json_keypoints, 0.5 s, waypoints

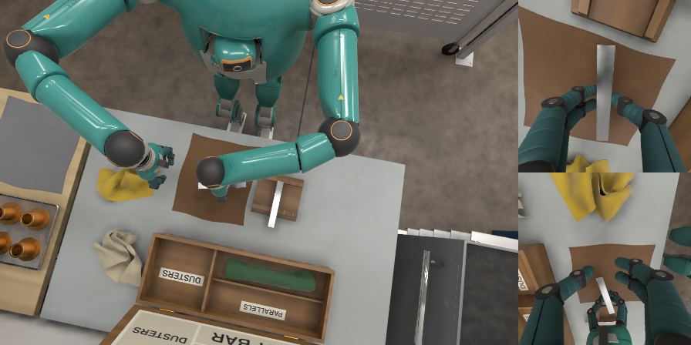R 489 -121 1013, -1 1 -100, -100 0 1, 29, tips 0 -24 145, 12 22 147, -12 22 146. L 490 37 910, 0 1 -100, 98 21 0, 14, tips 0 15 146, 12 -17 146, -12 -16 147. Base. Camera 578 163 1804, -16 -3 -99, -20 98 0
{"right": {"points": [489.9, -121.7, 1133.1, 513.4, -120.8, 1012.9, 464.1, -120.7, 1013.4], "thumb": [0.0, -23.9, 145.4], "index": [11.5, 22.5, 146.6], "middle": [-11.5, 22.5, 146.3]}, "left": {"points": [489.4, 36.2, 1030.3, 506.7, 40.6, 910.3, 473.0, 33.3, 910.2], "thumb": [0.0, 15.2, 145.8], "index": [11.5, -16.6, 146.4], "middle": [-11.5, -16.2, 147.0]}, "base": [0.0, 0.0, 0.000]}

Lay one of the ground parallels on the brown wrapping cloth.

{"right": {"points": [490.0, -122.1, 1133.0, 513.3, -121.1, 1012.8, 464.3, -121.1, 1013.3], "thumb": [0.0, -24.3, 145.8], "index": [11.5, 22.2, 146.7], "middle": [-11.5, 23.0, 146.5]}, "left": {"points": [483.6, 8.2, 1003.3, 494.3, 7.9, 883.4, 474.0, 8.3, 883.3], "thumb": [0.0, -2.9, 137.8], "index": [11.5, -4.0, 141.9], "middle": [-11.5, -1.5, 141.3]}, "base": [0.1, 0.1, 0.000]}
